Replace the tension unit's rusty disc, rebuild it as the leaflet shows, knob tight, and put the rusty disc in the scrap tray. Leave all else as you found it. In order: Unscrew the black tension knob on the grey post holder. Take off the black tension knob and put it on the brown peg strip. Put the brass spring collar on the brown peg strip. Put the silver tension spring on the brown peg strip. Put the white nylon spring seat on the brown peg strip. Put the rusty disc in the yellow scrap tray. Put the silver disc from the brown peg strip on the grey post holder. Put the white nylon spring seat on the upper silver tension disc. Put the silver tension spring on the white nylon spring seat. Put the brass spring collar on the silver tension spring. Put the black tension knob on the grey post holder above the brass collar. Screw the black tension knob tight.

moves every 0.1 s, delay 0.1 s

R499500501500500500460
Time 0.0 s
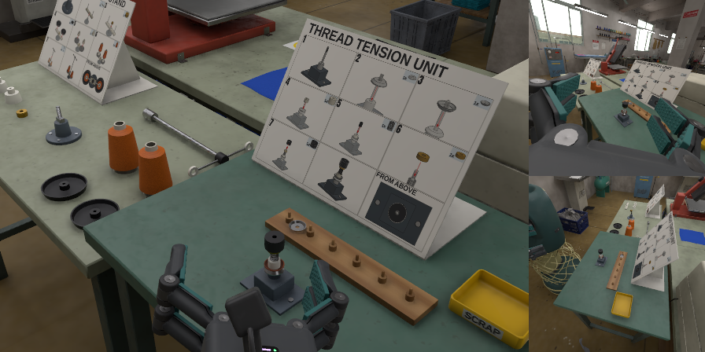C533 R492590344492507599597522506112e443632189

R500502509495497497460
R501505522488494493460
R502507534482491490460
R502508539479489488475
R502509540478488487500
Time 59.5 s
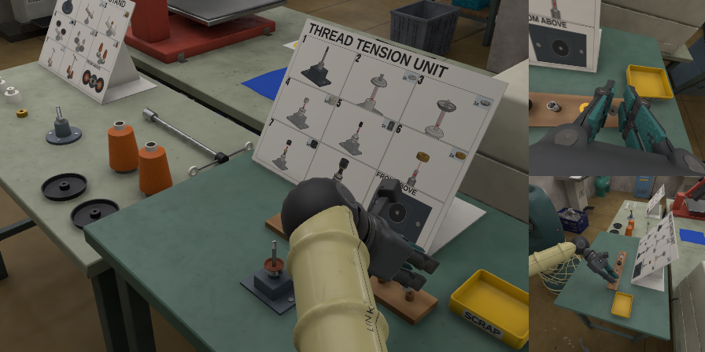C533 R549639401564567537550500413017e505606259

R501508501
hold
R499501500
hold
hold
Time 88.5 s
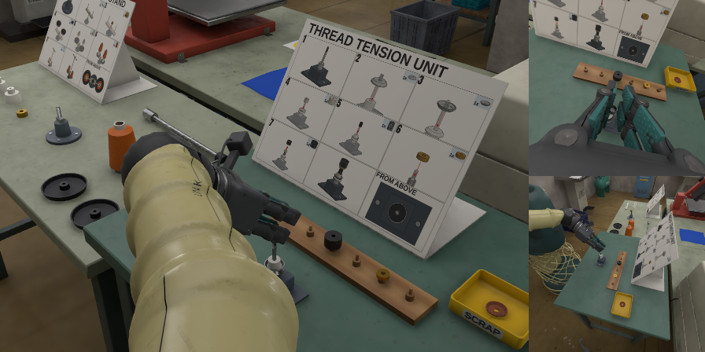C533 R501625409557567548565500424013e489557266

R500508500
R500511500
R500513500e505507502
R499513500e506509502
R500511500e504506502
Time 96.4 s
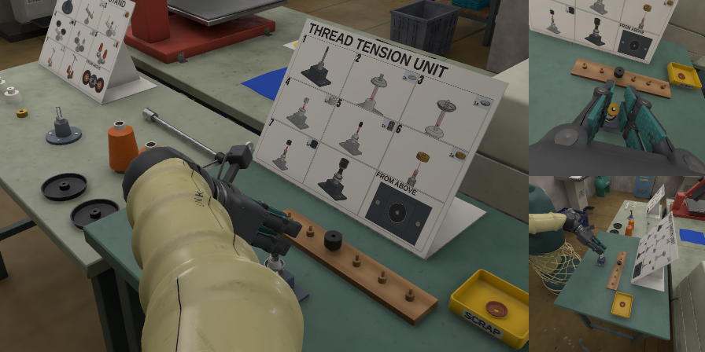C533 R501630409558566548563500423019e491559268

hold
hold
hold
hold
R499500501500500500523
hold
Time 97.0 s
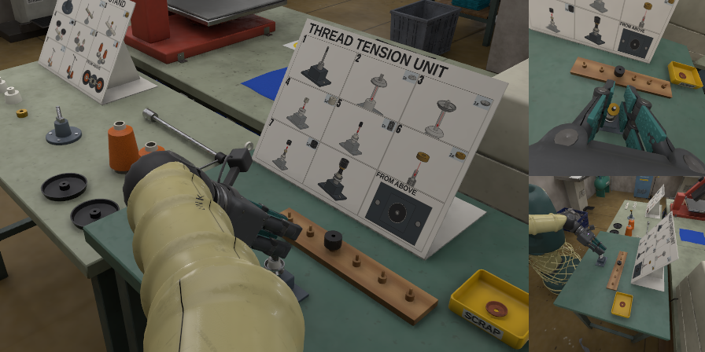C533 R501631409558566548563500423019e491559268

R500499500
R500499500
R500494500
R500484501
R502479502500503503500
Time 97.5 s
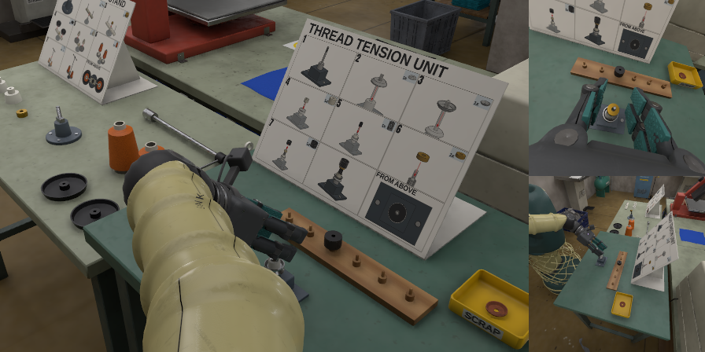C533 R501630409558566548563500423042e491559268

R506484505499510508500e496488512
R511493510498515512500e499487524
R513503513498518515500e502488531
R514508512499521516500e504491533
R515511512499522517500e505495533
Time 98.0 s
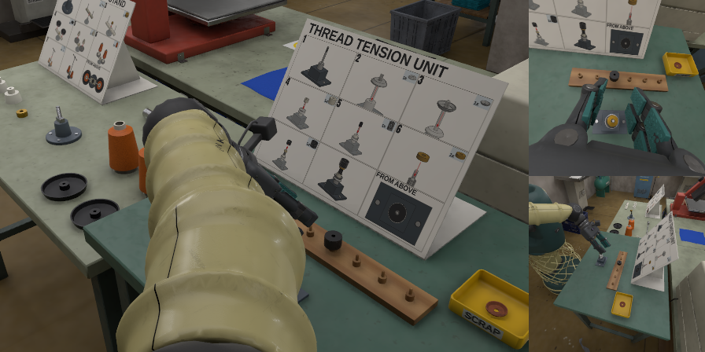C533 R506624413554577535546508412042e490552276

R515512512498521517500e505499532
R515511513498520517500e506502531
R515511513499520517500e507504530
R515511512499521516500e508506528
R514511512498521516500e508509528
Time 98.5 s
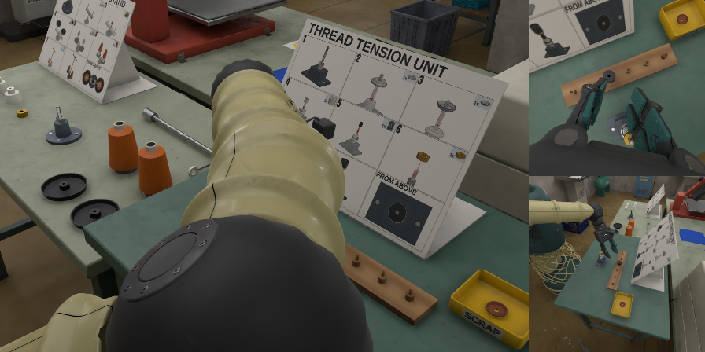C533 R514631419536592514503513401042e493552293

R514511513498521517500e508511527
R514511513499521517500e509514526
R513512511499520516500e509515522
R511515509499516513500e509515519
R508518507499510508500e507513513
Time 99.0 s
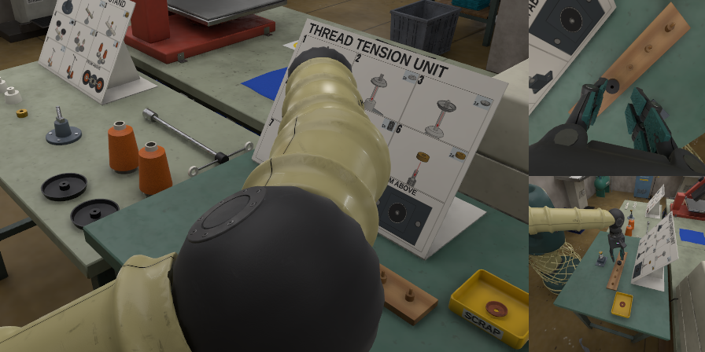C533 R522637426507600501461504408042e497559308

R505520505500505504500e506511508
R502519502e504508503
R500513500e502505501
R499506500e501502500
hold
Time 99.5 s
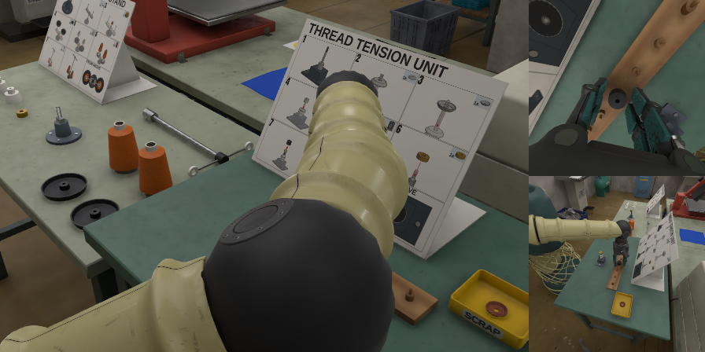C533 R525647428499600500452500412042e500564312

hold
hold
hold
R499499500500500500475
hold
hold
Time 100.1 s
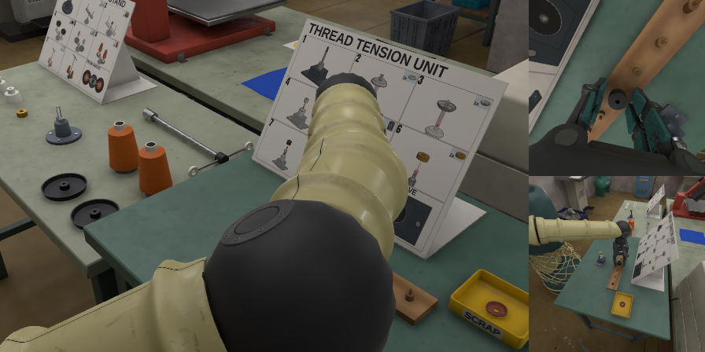C533 R524647428500600500452500412039e500564312

hold
R500494500
R499484500
R496475497500495499500
R492473493500486499500e497494489
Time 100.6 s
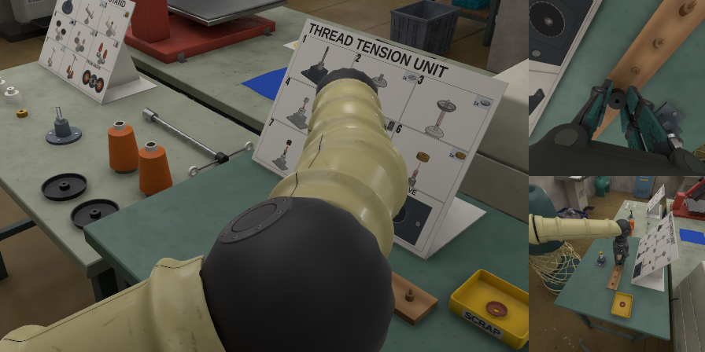C533 R524644428500600501452500412024e500563312

R487476488500475500500e500500483
R483482483499464500500e502503478
R481485480499458500500e502505475
R479485480500457500500e502506475
R479486480500457500500e502506476
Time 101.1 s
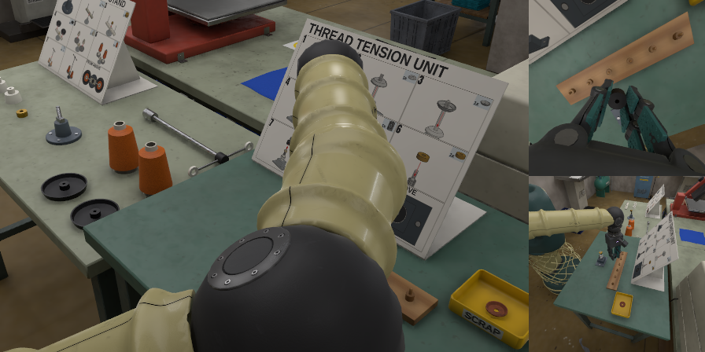C533 R517632421501600500503500400024e499562301

R479487480499457500500e502506478
R479487479499456500500e502508478
R479486480499456501500e501508479
R481489481499459501500e501508482
R483497484499464500500e502509484
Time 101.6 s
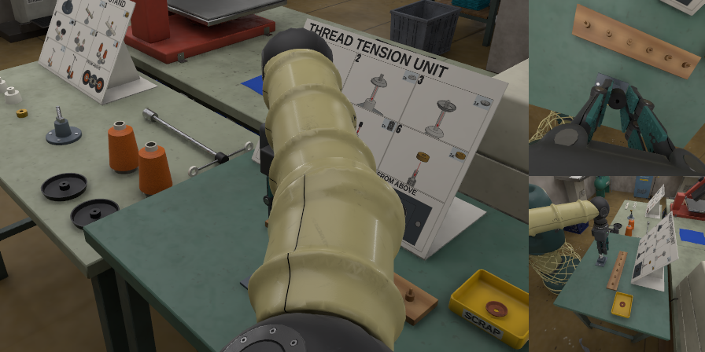C533 R506625409500600501576500435024e500566289

R488505489500474500500
R494511495500488501500
R498510499
R499505500
hold
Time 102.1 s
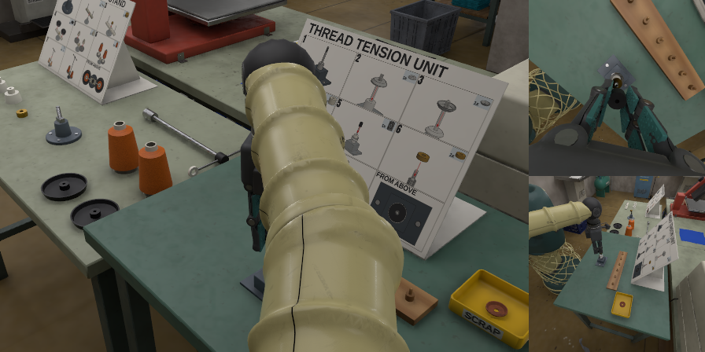C533 R501627404500600500595501469024e501570283

hold
hold
hold
R499500508
R499501514
R499503511
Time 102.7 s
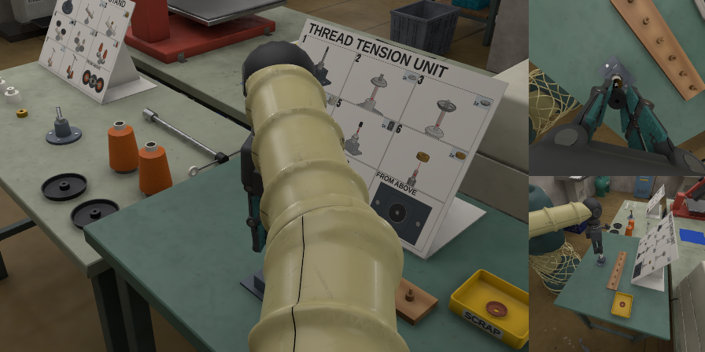C533 R500627405499600501595501469024e501569284

R499504503
R500504499
R500505500
R499505501
R499504500
